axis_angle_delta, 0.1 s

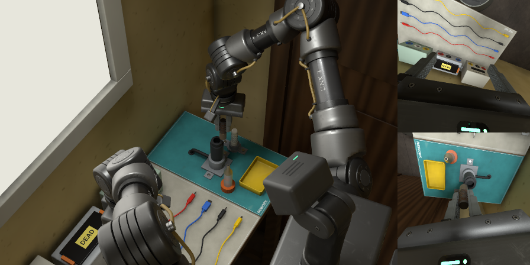R 437 -486 189, 0 0 -100, 98 22 0, 18. L 457 -11 355, 0 0 -100, 0 100 0, 110. Camera -5 590 1591, 27 -57 -78, -91 -41 -2

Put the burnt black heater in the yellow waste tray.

right position: -4.8 -0.2 -0.2; rotation: 0.39 0.91 -0.16 0.1; gripper: 0.0
left position: 0.0 -0.1 0.0; rotation: 0.47 -0.72 0.52 0.1
